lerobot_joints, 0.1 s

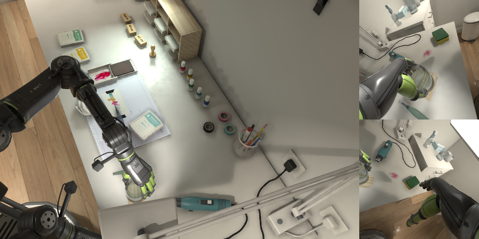R joints 116 4 -103 107 -104 80 -75, 419 79 186, 0 0 -100, 100 0 0, 96, tips 15 -12 123, 21 106 124, 4 106 125, -13 107 122, -28 104 102. L joints 37 80 -44 119 74 -50 27, 433 302 71, -4 -18 -98, -97 25 0, 62, tips 15 -13 125, 21 -91 126, 4 -90 125, -12 -85 121, -28 -86 109. Torso joints 314. Camera 607 -7 1112, -10 51 -85, 94 32 9
{"right_j1.pos": 116.5, "right_j2.pos": 3.8, "right_j3.pos": -102.9, "right_j4.pos": 106.7, "right_j5.pos": -104.1, "right_j6.pos": 80.2, "right_j7.pos": -74.7, "right_grip.pos": 100, "right_thumb_x.pos": 14.9, "right_thumb_y.pos": -12.0, "right_thumb_z.pos": 123.1, "right_index_x.pos": 21.1, "right_index_y.pos": 105.6, "right_index_z.pos": 124.2, "right_middle_x.pos": 3.9, "right_middle_y.pos": 106.3, "right_middle_z.pos": 125.3, "right_ring_x.pos": -12.6, "right_ring_y.pos": 106.7, "right_ring_z.pos": 121.6, "right_little_x.pos": -28.2, "right_little_y.pos": 104.3, "right_little_z.pos": 102.2, "left_j1.pos": 36.8, "left_j2.pos": 79.9, "left_j3.pos": -44.1, "left_j4.pos": 118.8, "left_j5.pos": 73.7, "left_j6.pos": -49.9, "left_j7.pos": 26.5, "left_grip.pos": 65, "left_thumb_x.pos": 15.3, "left_thumb_y.pos": -13.2, "left_thumb_z.pos": 124.7, "left_index_x.pos": 20.7, "left_index_y.pos": -90.9, "left_index_z.pos": 125.8, "left_middle_x.pos": 3.8, "left_middle_y.pos": -89.8, "left_middle_z.pos": 125.3, "left_ring_x.pos": -12.2, "left_ring_y.pos": -84.5, "left_ring_z.pos": 121.4, "left_little_x.pos": -27.5, "left_little_y.pos": -86.0, "left_little_z.pos": 109.3, "t1.pos": 314.2}

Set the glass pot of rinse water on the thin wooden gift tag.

{"right_j1.pos": 116.5, "right_j2.pos": 3.8, "right_j3.pos": -102.9, "right_j4.pos": 106.7, "right_j5.pos": -104.2, "right_j6.pos": 80.2, "right_j7.pos": -74.6, "right_grip.pos": 100, "right_thumb_x.pos": 14.9, "right_thumb_y.pos": -12.0, "right_thumb_z.pos": 123.1, "right_index_x.pos": 21.1, "right_index_y.pos": 105.6, "right_index_z.pos": 124.3, "right_middle_x.pos": 3.9, "right_middle_y.pos": 106.3, "right_middle_z.pos": 125.3, "right_ring_x.pos": -12.6, "right_ring_y.pos": 106.7, "right_ring_z.pos": 121.6, "right_little_x.pos": -28.2, "right_little_y.pos": 104.3, "right_little_z.pos": 102.2, "left_j1.pos": 36.1, "left_j2.pos": 79.6, "left_j3.pos": -44.5, "left_j4.pos": 118.5, "left_j5.pos": 72.6, "left_j6.pos": -48.9, "left_j7.pos": 26.8, "left_grip.pos": 49, "left_thumb_x.pos": 16.5, "left_thumb_y.pos": -45.2, "left_thumb_z.pos": 117.7, "left_index_x.pos": 20.2, "left_index_y.pos": -74.3, "left_index_z.pos": 125.8, "left_middle_x.pos": 4.7, "left_middle_y.pos": -74.8, "left_middle_z.pos": 123.3, "left_ring_x.pos": -12.2, "left_ring_y.pos": -84.8, "left_ring_z.pos": 121.4, "left_little_x.pos": -27.5, "left_little_y.pos": -86.0, "left_little_z.pos": 109.3, "t1.pos": 314.3}
